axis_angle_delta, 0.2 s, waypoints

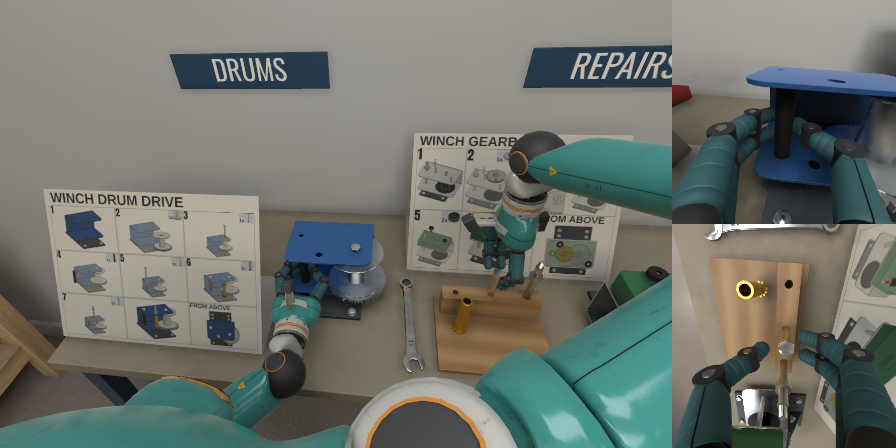R 409 -488 127, -1 0 -100, 99 -12 -1, 32, tips 0 -25 145, 12 24 147, -12 24 147. L 520 -135 73, 98 -17 -5, -16 -99 1, 12, tips 0 15 145, 12 -14 147, -12 -15 146. Base. Camera -11 -182 648, 75 -4 -66, -10 -99 -6

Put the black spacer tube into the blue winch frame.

right position: 0.0 0.0 0.1; gripper: 3.2; thumb: 0.0 0.0 0.0; index: 0.0 -0.1 0.0; middle: 0.0 0.0 0.0
left position: 2.2 0.2 0.0; rotation: 0.11 0.99 -0.06 1.4; gripper: 0.1; thumb: 0.0 -1.8 -0.9; index: 0.0 1.7 -0.7; middle: 0.0 1.3 -0.6
base: 0.1 0.0 0.0
